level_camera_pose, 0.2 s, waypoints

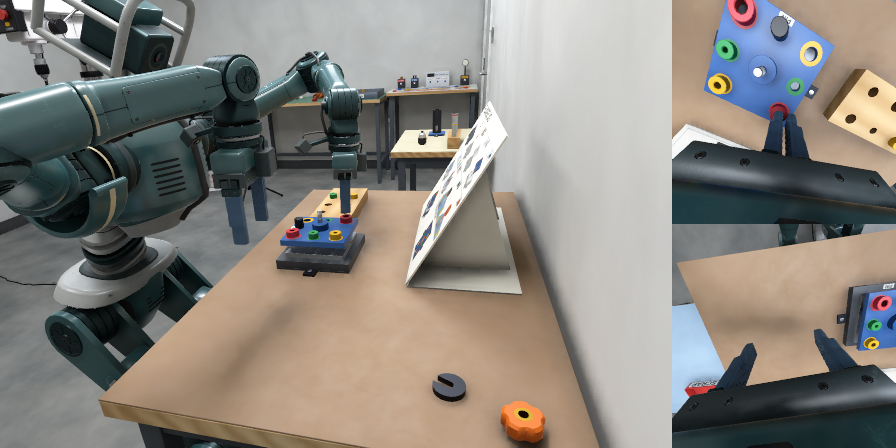R -145 231 607, -1 100 0, 16 0 99, 81. L -1 303 863, -4 100 -2, 0 2 100, 6. Base. Camera 395, -3 37 93, 100 7 0
R464558402499600500516500599081 L500576466496600498500502600006 B500500500

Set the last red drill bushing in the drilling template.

L501572476497600498500502600016
